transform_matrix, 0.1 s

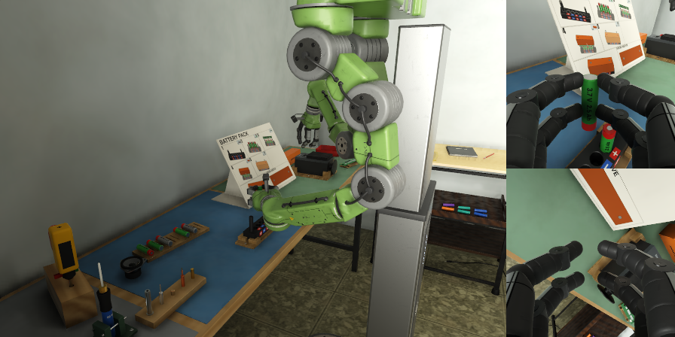R 357 -433 217, 26 -22 -94, 72 -61 34, 14, tips 18 -15 147, 18 15 146, -18 15 147, -18 -15 146. L 349 -11 135, 63 -77 -13, -77 -64 2, 10, tips 18 12 145, 18 -14 145, -18 -14 145, -18 12 145. Base. Camera -221 1023 599, 48 -82 -30, -87 -50 -2
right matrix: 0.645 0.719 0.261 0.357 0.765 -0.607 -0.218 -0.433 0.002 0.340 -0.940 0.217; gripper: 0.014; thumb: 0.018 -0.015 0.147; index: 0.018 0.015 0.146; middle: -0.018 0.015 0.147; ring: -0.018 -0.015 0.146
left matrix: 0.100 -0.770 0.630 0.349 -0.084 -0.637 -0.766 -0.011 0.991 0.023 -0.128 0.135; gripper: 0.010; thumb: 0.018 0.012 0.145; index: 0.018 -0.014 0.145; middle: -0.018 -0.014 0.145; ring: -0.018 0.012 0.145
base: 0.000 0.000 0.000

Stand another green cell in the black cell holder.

right matrix: 0.645 0.719 0.261 0.357 0.765 -0.607 -0.218 -0.433 0.002 0.340 -0.941 0.217; gripper: 0.015; thumb: 0.018 -0.015 0.146; index: 0.018 0.016 0.147; middle: -0.018 0.015 0.146
left matrix: 0.036 -0.790 0.612 0.332 -0.048 -0.613 -0.789 -0.010 0.998 -0.001 -0.060 0.112; gripper: 0.000; thumb: 0.018 -0.019 0.125; index: 0.018 0.031 0.113; middle: -0.018 0.031 0.113; ring: -0.018 -0.031 0.113
